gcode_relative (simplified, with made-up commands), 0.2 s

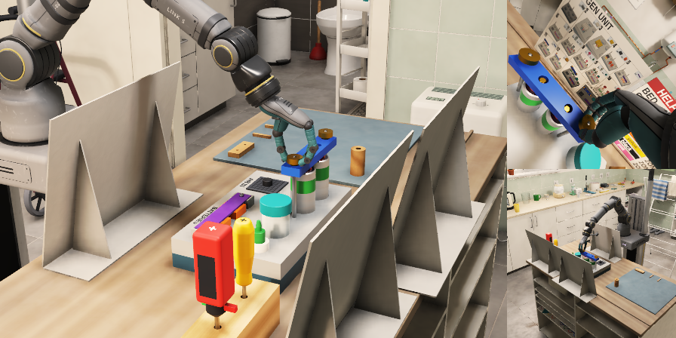R 626 30 178, -1 1 -100, 100 7 -1, 19, tips 11 24 104, 21 56 105, 5 56 105. Base. Camera 1129 -1123 689, -42 82 -39, 89 45 -1

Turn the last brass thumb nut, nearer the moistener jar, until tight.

G91 G1 X0.5 Y0.5 Z0.5 A-0.1 B0.0 C-12.1 S4.6
M100 (thumb) 1.0 4.8 -3.1
M100 (index) -0.4 -2.5 -1.5
M100 (middle) 0.1 -1.4 -1.0
